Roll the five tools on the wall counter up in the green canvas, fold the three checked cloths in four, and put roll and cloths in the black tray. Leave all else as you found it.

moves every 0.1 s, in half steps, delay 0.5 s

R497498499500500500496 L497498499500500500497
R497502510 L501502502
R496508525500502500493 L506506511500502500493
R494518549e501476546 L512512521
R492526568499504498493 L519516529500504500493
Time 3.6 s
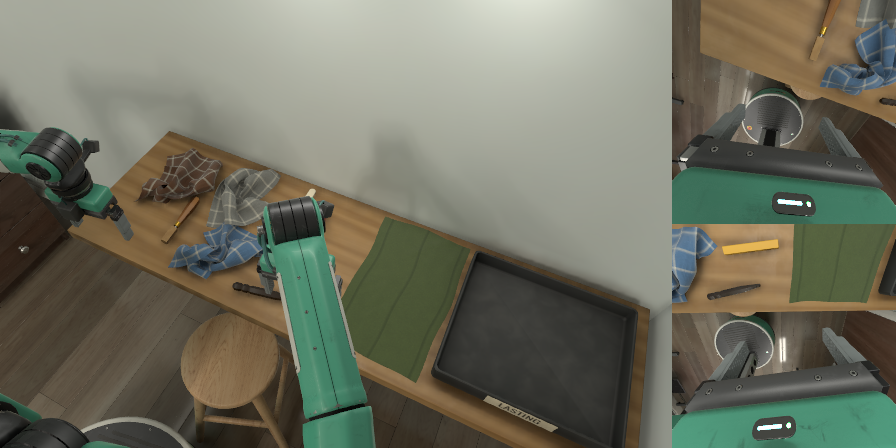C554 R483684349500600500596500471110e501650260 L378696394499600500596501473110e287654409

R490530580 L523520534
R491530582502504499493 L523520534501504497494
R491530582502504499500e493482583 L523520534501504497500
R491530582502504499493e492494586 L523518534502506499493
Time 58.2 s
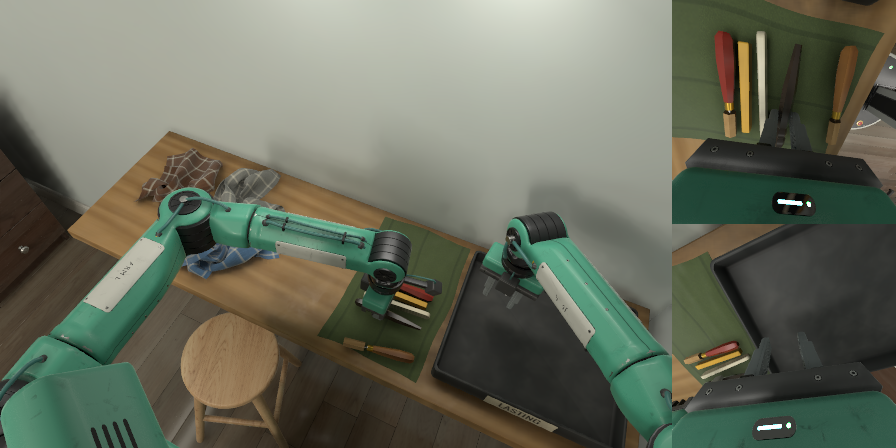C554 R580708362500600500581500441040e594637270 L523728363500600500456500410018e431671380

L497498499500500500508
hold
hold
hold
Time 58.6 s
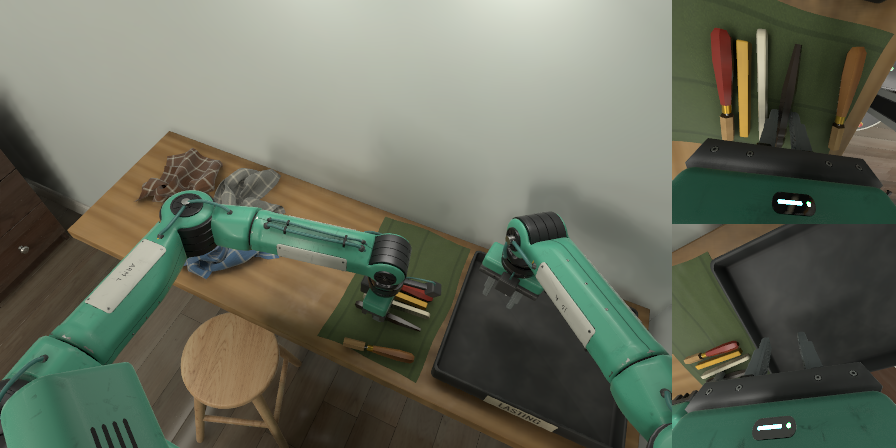C554 R580708362500600500581500441040e594637270 L523730363500600500456500410018e432672380

hold
L498488501
L498476501500500500504
L497468499
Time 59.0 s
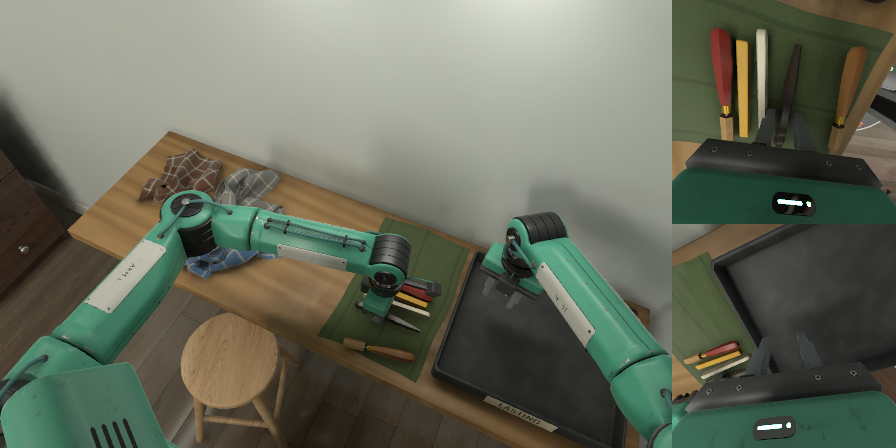C554 R580708362500600500581500441040e594637270 L523730363500600500456500410026e432672380

L499466498499500498520
L501474502
L504484505500500500520
L507492508
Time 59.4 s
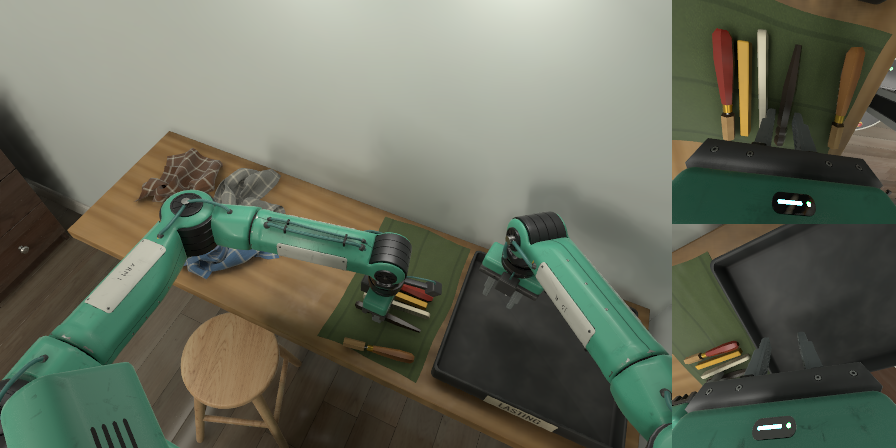C554 R580708362500600500581500441040e594637270 L523729363500600500456500410026e432672380

L508494512500500500521
L512494515
L515496518502500499515
L515496520
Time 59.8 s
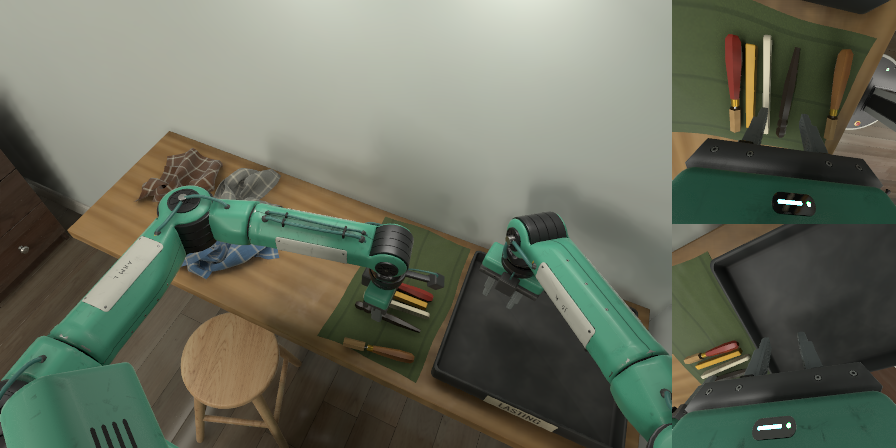C554 R580708362500600500581500441040e594637270 L524723364500600500456500410057e432669381

L514496521500500500507
L510496518
L508498510
hold
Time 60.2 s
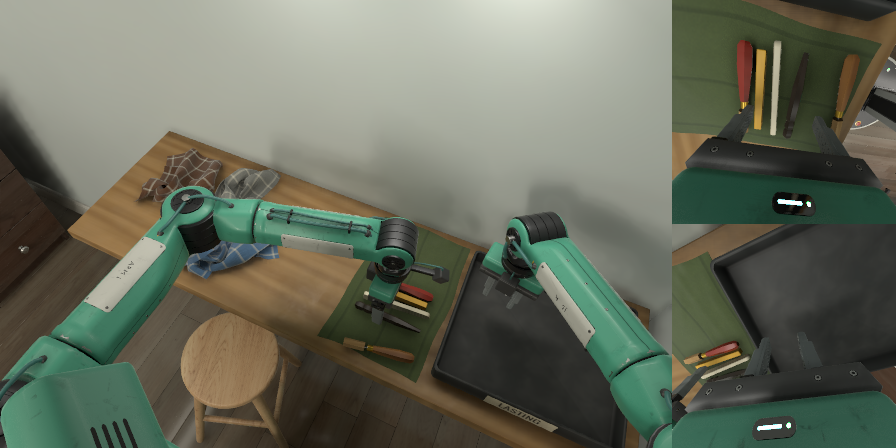C554 R580708362500600500581500441040e594637270 L527722367500600500456500410098e434669380

L500498500
hold
hold
L497504499
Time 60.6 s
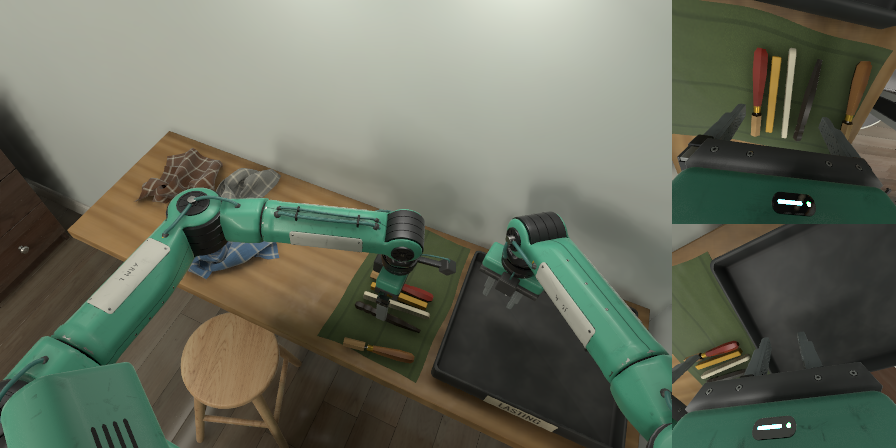C554 R580709362500600500581500441040e594637270 L530722371500600500456500410110e436668378

L497512499
L499522498
L499526498e503512497
L501524497e505508496
L499520498
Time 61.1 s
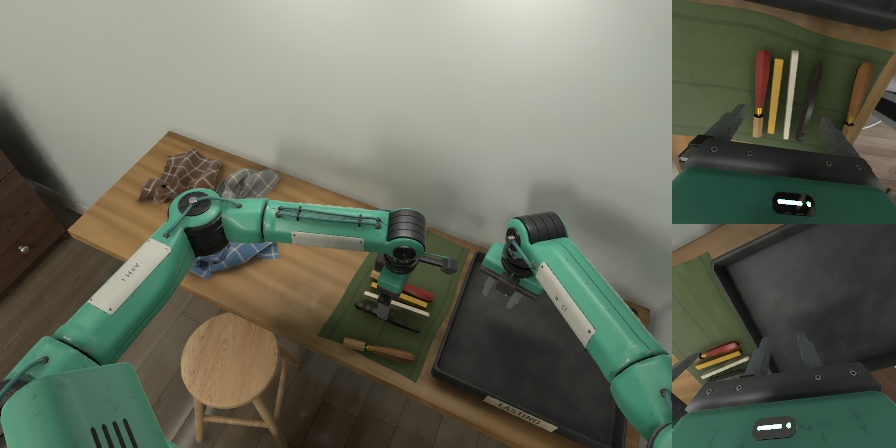C554 R580708362500600500581500441040e594637270 L530722371500600500456500410110e437668378

L499516498
L499510498
L497506499
hold
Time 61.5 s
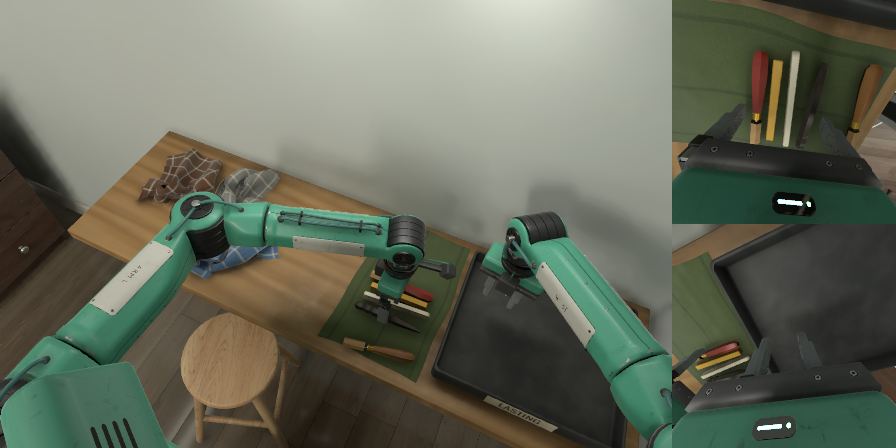C554 R580708362500600500581500441040e594636270 L531728371500600500456500410110e437670378

L497498499
hold
L497498499500500500497
L497498499500500500496
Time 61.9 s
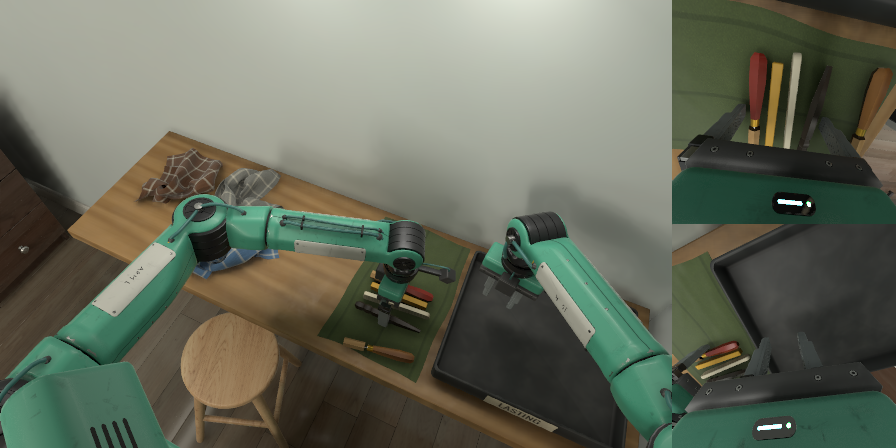C554 R580709362500600500581500441040e594637270 L531730371500600500456500410110e438672377

L497498497500500500497
hold
L497498497499500498497
hold
L497498499500500500497
